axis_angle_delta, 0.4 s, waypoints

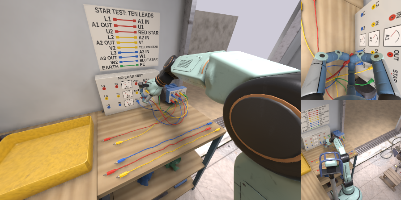R 581 4 1022, 52 39 -76, 82 -48 32, 5, tips 0 -13 133, 5 3 129, -11 8 133. Base. Head -24 30. Camera 100 173 1307, 79 -35 -51, -41 -91 0

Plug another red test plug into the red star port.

position: 7.0 -6.4 3.5; rotation: 0.01 -0.07 -1.00 26.1; gripper: 0.0; thumb: 0.0 0.3 -0.3; index: -0.1 0.0 -0.1; middle: 0.4 -0.4 -0.3
base: 0.0 0.0 0.0
head: 0.1 0.0
